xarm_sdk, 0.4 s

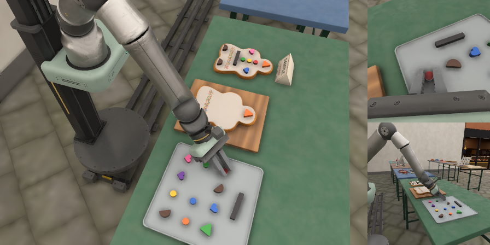R 633 -278 21, 65 -31 -69, -43 -91 0, 17. Camera 624 -662 783, -17 55 -82, 95 31 1
arm.set_servo_cartesian([633.4, -277.8, 21.1, 179.8, -46.2, -25.0])
arm.set_gripper_position(131)

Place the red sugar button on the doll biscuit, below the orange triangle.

arm.set_servo_cartesian([633.6, -274.7, 41.0, 179.8, -46.2, -24.9])
arm.set_gripper_position(92)
